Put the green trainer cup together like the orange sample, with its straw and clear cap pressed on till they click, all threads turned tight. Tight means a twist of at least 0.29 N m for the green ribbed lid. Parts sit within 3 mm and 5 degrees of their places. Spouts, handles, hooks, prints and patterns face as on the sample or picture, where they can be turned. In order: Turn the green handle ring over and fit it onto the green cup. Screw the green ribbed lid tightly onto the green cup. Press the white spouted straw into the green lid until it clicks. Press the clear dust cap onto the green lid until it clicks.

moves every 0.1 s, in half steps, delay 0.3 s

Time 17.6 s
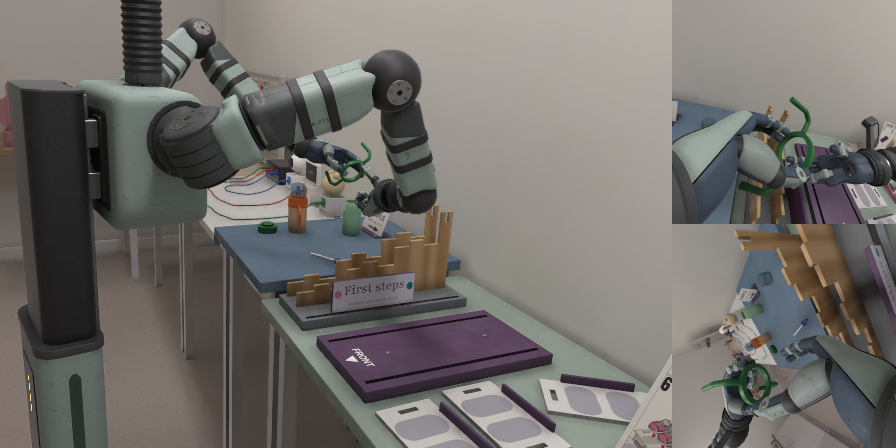C517 R517574567452466581503591540070t512498604i520581606m505581605r492534556e518515480 L509570577548533419419482445050t513491604i520429605m505429605r492464547e416504617

hold
hold
hold
R487494511511506505500
R480488520519512511500
R481486523517512510500
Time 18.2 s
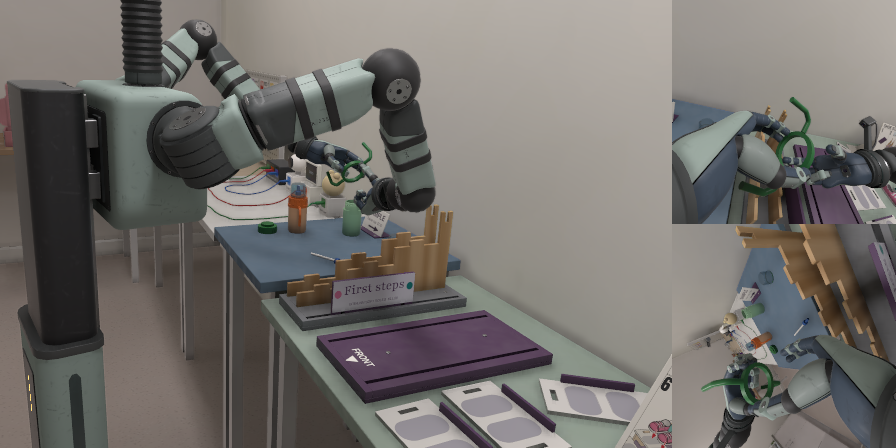C517 R516573567452466581504591541070t512498604i520581606m505581605r492534556e518515480 L509570576548533419419482445050t513491604i520429605m505429605r492464547e416504617

R485486521511506508500t500502500i500499500m500498500
R487488518506502505500t500506500i500496500m500495500 Lt499482498m501510498
R492492511
R494494505t500506500i500496500m500495500
Rt500505500i500496500m500495500
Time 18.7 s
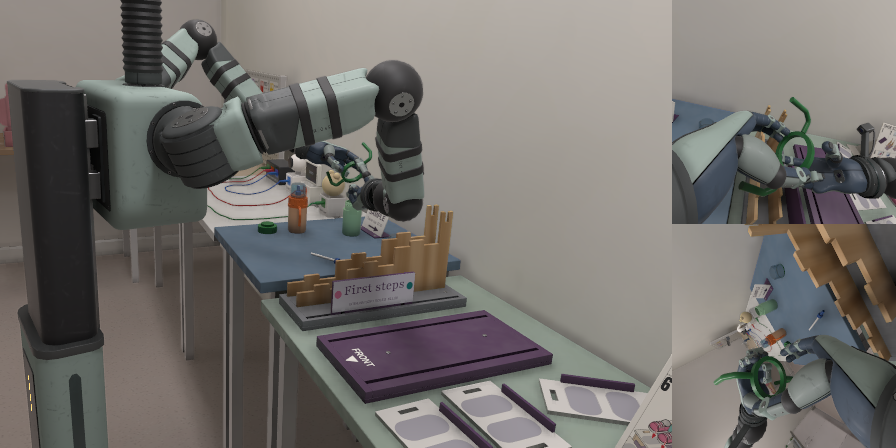C517 R513570573460453579500586551069t513499604i520580606m505580605r492534556e519520482 L509570576548533419419482445050t513491604i520429605m505429605r492464547e416504617

Rt500505500i500496500m500495500
Rt500505500i500496500m500495500 Lt502482498
Rt500505500i500496500m501500500
Rt500501500i500501500m500499500
Rt500508500i500498500m500496499r500500499
